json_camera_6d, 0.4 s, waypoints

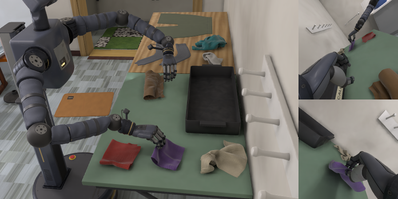R 45 193 1417, 54 74 40, 83 -38 -41, 0, tips 15 45 122, 22 59 125, 3 60 126, -13 55 122, -28 56 109. L 94 -116 1769, 1 98 20, 0 -20 98, 34, tips 15 -23 125, 21 -72 126, 4 -72 126, -13 -72 122, -27 -74 109. Base. Camera 1019, -6 -83 -55
{"right": {"position": [0.045, 0.193, 1.417], "rotation": [0.151, -0.559, 0.815, 0.827, -0.380, -0.414], "gripper": 0.000, "thumb": [0.015, 0.045, 0.122], "index": [0.022, 0.059, 0.125], "middle": [0.003, 0.060, 0.126], "ring": [-0.013, 0.055, 0.122], "little": [-0.028, 0.056, 0.109]}, "left": {"position": [0.094, -0.116, 1.769], "rotation": [-1.000, 0.013, 0.006, 0.003, -0.202, 0.979], "gripper": 0.034, "thumb": [0.015, -0.023, 0.125], "index": [0.021, -0.072, 0.126], "middle": [0.004, -0.072, 0.126], "ring": [-0.013, -0.072, 0.122], "little": [-0.027, -0.074, 0.109]}, "base": [0.000, 0.000, 0.000]}

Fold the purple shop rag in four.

{"right": {"position": [0.042, 0.197, 1.419], "rotation": [0.152, -0.555, 0.818, 0.820, -0.392, -0.418], "gripper": 0.000, "thumb": [0.020, 0.074, 0.105], "index": [0.020, 0.039, 0.117], "middle": [0.004, 0.049, 0.120], "ring": [-0.013, 0.053, 0.121], "little": [-0.028, 0.056, 0.109]}, "left": {"position": [0.094, -0.116, 1.769], "rotation": [-1.000, 0.013, 0.005, 0.003, -0.202, 0.979], "gripper": 0.034, "thumb": [0.015, -0.022, 0.125], "index": [0.021, -0.072, 0.126], "middle": [0.004, -0.071, 0.126], "ring": [-0.013, -0.072, 0.122], "little": [-0.027, -0.074, 0.109]}, "base": [0.000, 0.000, 0.000]}
